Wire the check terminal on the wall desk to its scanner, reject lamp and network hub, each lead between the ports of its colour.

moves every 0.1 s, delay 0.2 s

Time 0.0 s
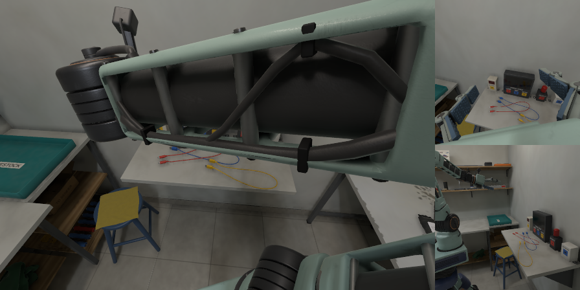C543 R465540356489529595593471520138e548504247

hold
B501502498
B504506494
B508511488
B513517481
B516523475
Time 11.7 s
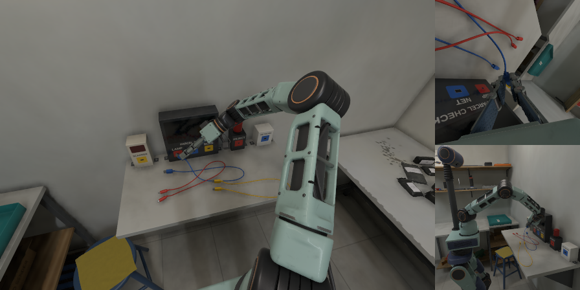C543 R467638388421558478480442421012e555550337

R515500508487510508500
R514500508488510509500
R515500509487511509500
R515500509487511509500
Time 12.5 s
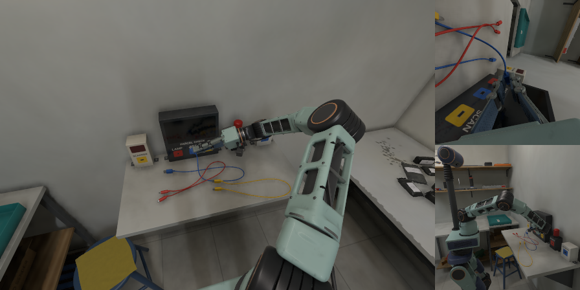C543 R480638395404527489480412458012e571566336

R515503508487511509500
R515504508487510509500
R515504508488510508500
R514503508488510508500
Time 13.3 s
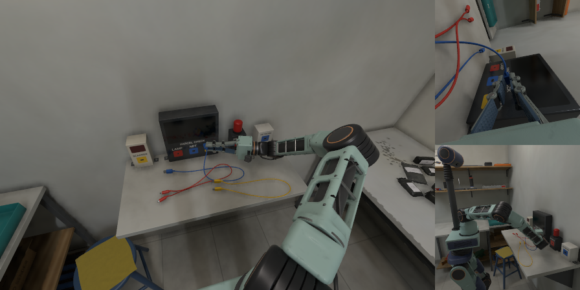C543 R492641402401503514496400497012e582578331

hold
hold
hold
hold
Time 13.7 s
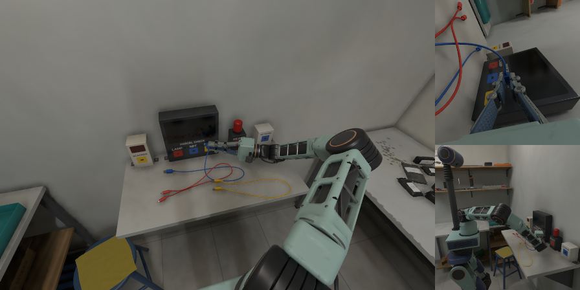C543 R493641403401501517499400500012e583579331

hold
hold
R497503499
R493507499
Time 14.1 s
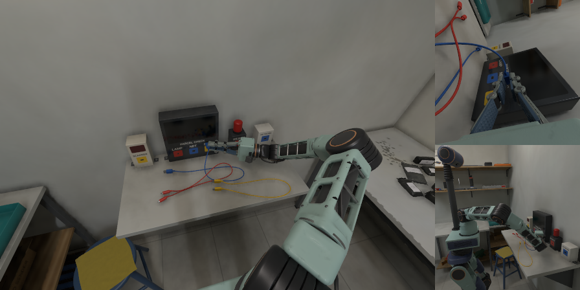C543 R493641403401501517499400500012e583579331

R488511499
R485514499
R484516498
R483516498
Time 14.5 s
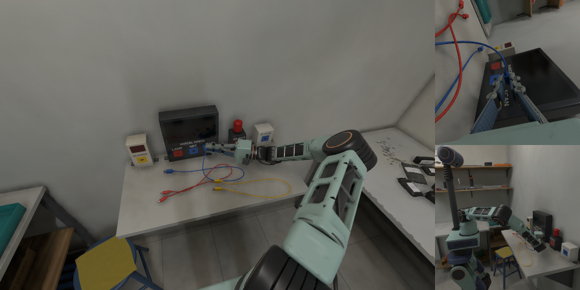C543 R489646402401501516499400500012e581583332

R483516498
R484515498
R486514498
R487512500
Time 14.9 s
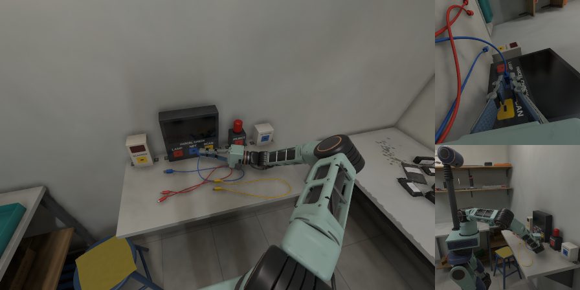C543 R481653402401501516499400500012e579589335

R492507502
R496502504
R498502505
R498501506500501501500
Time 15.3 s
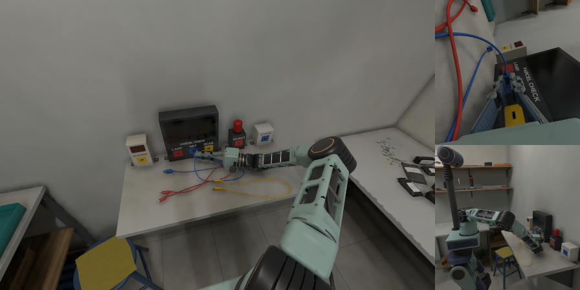C543 R478656402401502517498400500012e576591337

R499501506
R499501506
R499501506
R499501506
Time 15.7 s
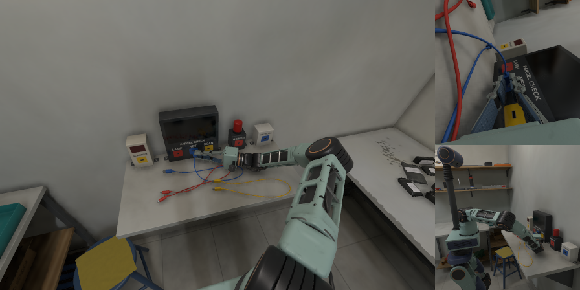C543 R477656404402502517498400500012e575592338

hold
hold
R498500508
R497500511501501501500
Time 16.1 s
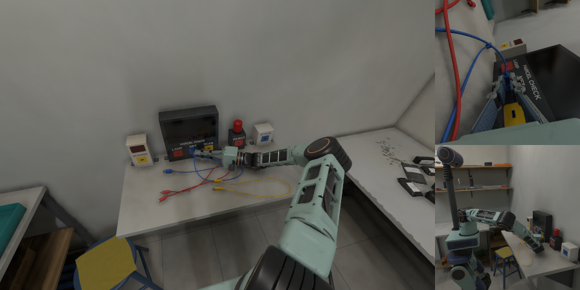C543 R477656405402502517498400501012e575592338

R497500514501502502500
R496500516
hold
R497500511
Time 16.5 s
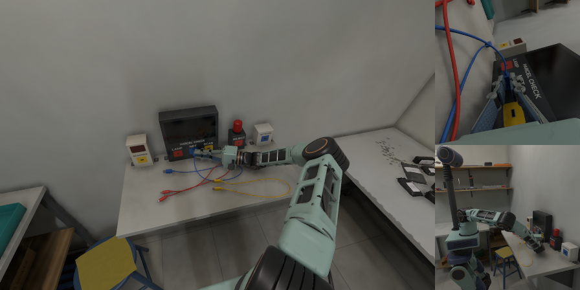C543 R476656407401502517498400500012e573593339

hold
hold
R499500505500501501500
R500500499
R500500498500500502500
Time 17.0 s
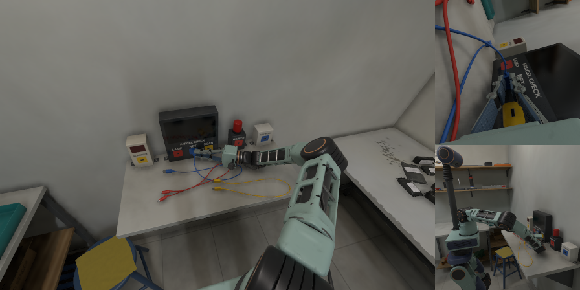C542 R476656407401502516498400500012e573592339

hold
hold
R500500498501500502514
hold
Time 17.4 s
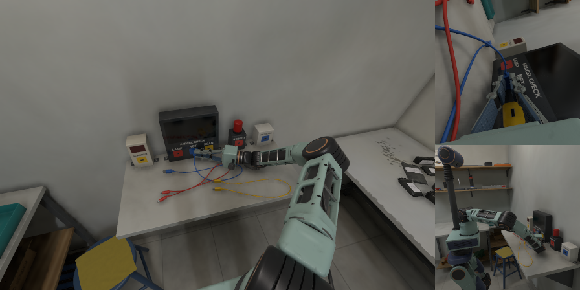C543 R477656406401502516498400500012e574592338

hold
R500501500
hold
R503501500
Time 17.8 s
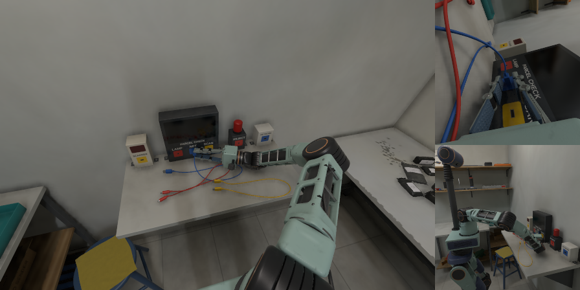C543 R476656406401502516498400500026e574592338

R506500499
R511500498500500501500
R516498497
R518491496
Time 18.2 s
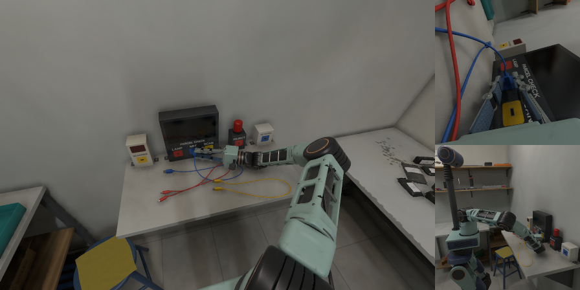C543 R479655405401502516498400500026e575592337

R516482495
R511475492502499500500
R508474490504497498500
R502479488507495497500
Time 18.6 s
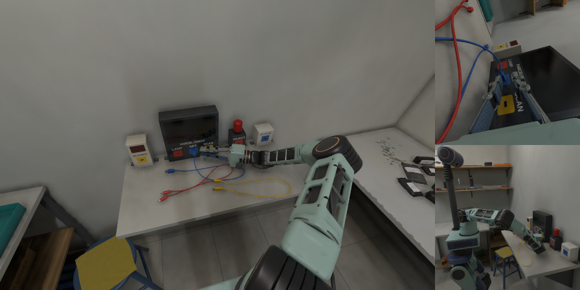C543 R485649403401501516499400499026e580586334

R498485486510494496500
R494490485513493494500
R493493485514492493500
R492494484515491494500
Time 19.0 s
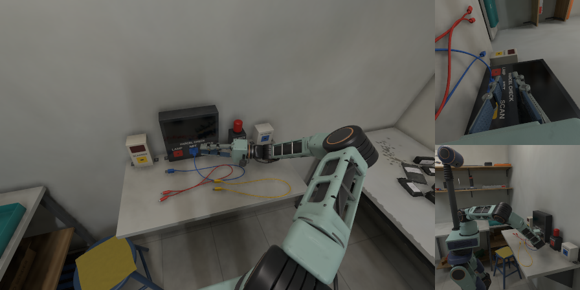C543 R485641397401506509492402484026e581576332

R492495484515491494500
R492496486514492493500
R492497487514492493500
R491498490515492493500
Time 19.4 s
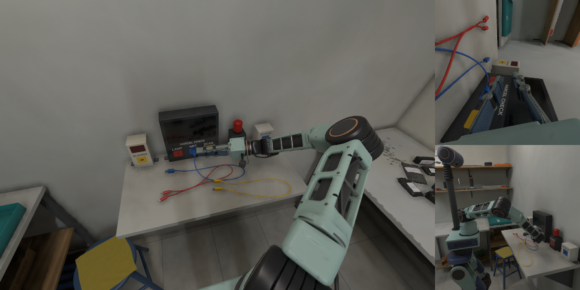C543 R482639390401516499486409461026e579569331

R491499493515492494500
R490500494514492494500
R490501495514492493500
R490501496514492493500
